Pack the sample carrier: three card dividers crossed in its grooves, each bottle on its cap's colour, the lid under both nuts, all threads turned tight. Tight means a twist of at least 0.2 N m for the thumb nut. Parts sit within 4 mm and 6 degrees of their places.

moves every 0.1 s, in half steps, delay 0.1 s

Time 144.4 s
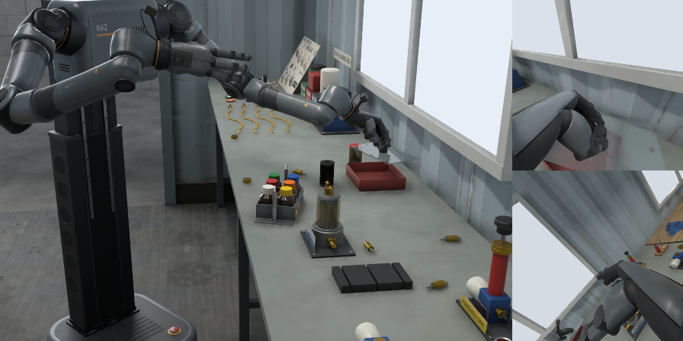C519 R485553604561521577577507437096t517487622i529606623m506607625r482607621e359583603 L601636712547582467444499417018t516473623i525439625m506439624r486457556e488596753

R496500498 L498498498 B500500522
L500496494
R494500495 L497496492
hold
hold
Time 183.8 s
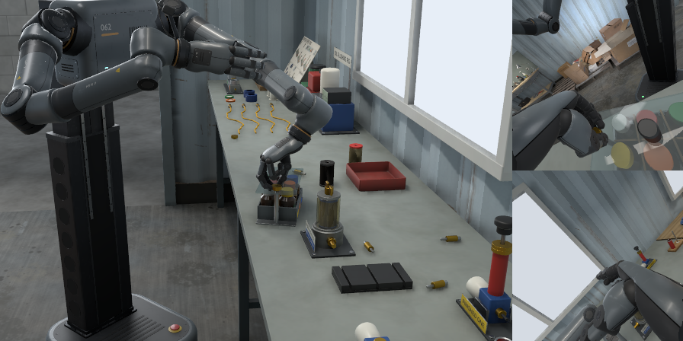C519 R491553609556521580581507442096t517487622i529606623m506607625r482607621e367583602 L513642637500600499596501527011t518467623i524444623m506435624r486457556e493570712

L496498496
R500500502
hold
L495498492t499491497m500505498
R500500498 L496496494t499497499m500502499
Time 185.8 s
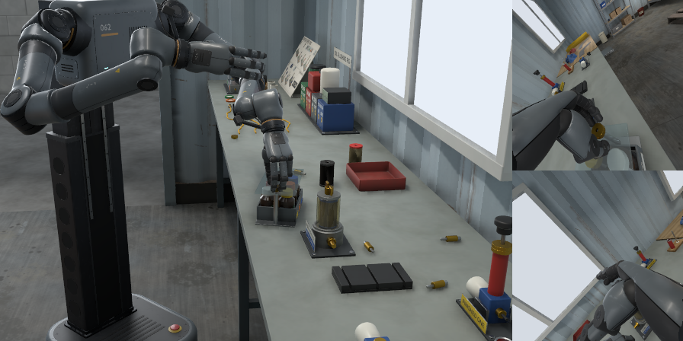C519 R491553609556521580581507441096t517487622i529606623m506607625r482607621e367583602 L512640636498600499463500593034t516478623i526428624m506427625r487460567e494587749

L504502500502384498500
L504502500504382498500
L504500500504382498500
L500500500504394498500m500499500e450502400
L498500502504436498500
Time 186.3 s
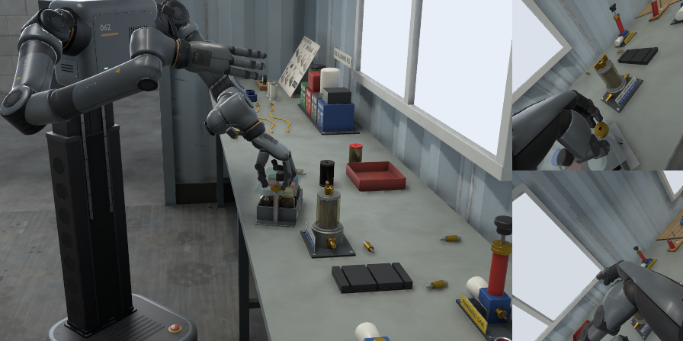C519 R491553609556521580581507441096t517487622i529606623m506607625r482607621e367583602 L513641635498600498401498511033t516478623i526428624m506429625r487460567e479600730

R498500500 L498500502
L500500504502496498500
hold
hold
hold
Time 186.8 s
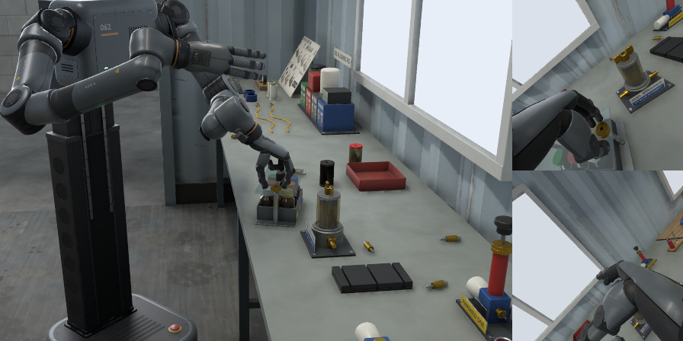C519 R491553609556521580581507441096t517487622i529606623m506607625r482607621e367583602 L513641636500600499401500483034t516478623i526428624m506428625r487460567e475599722

Lt500501500i500499500m500499500
L500500498t500503500i500497500m500497499
L502500496
L503500494m500497500
L503498492
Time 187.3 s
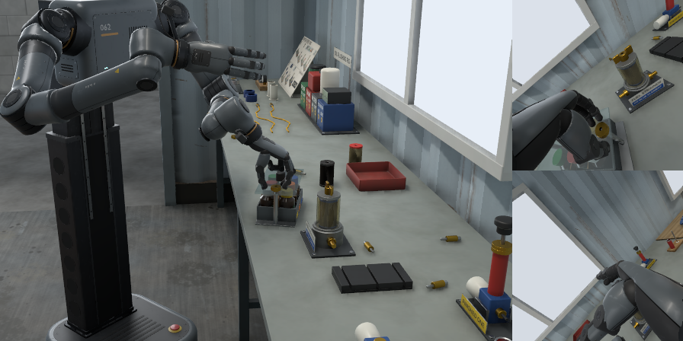C519 R491553609556521580581507441096t517487622i529606623m506607625r482607621e367583602 L513641635500600499401500483038t516480623i526426624m506426624r487460567e475599721

hold
L502498496
hold
hold
hold
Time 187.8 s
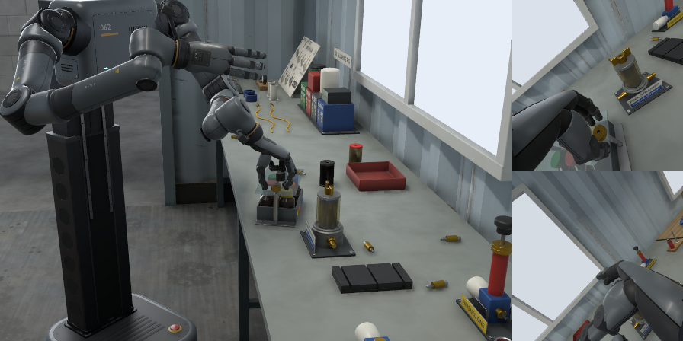C519 R491553609556521580581507441096t517487622i529606623m506607625r482607621e367583602 L514641634500600499401500483040t516481623i526425624m506425625r487460567e475598720

L500502500
Lt501497500i500502500m500503500
Lt501495500i500504500m500505500
L500500500i500504500m500505500
L500502500t500496500i500504500m500505500
Lt500497500i500504500m500505500
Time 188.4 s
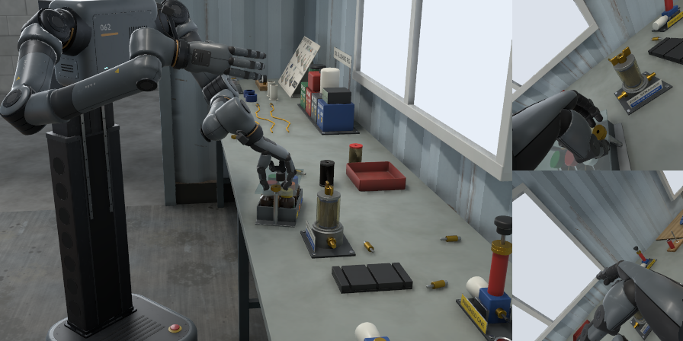C519 R491553609556521580581507441096t517487622i529606623m506607625r482607621e367583602 L514641634500600499401500483032t517477623i526428624m506429625r487460567e475598720

L500502500t500497500i500504500m500505500
L500504500t500497500i500504500m500502500
Lt500497500i500504500m500499500
L498502500500506500500t500497500i500504500
L498500500500538500500t500497500i500504500
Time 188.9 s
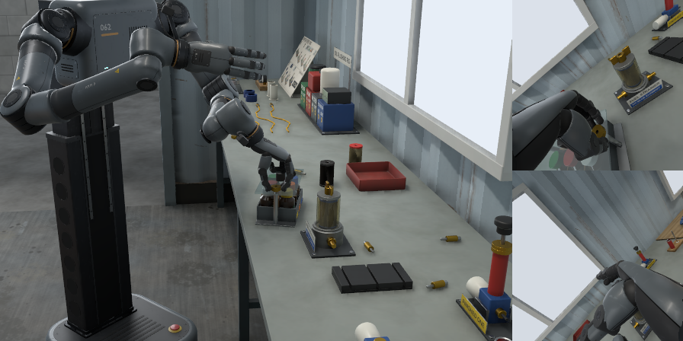C519 R491553609556521580581507441096t517487622i529606623m506607625r482607621e367583602 L514642634500600499401500483023t517473623i525434624m506432625r487460567e475598720

L500498500500572500500t500496500i500504500
L498498502500586502500i500505500m500501500e545496581
L498500504500590502500t500498499i500501499m500502499
R502500502 L500502504500590500500t500492498i500503499m500505499r500500498
R502500502 L502500504500590500500t500487496i500505498m500508497r500500497
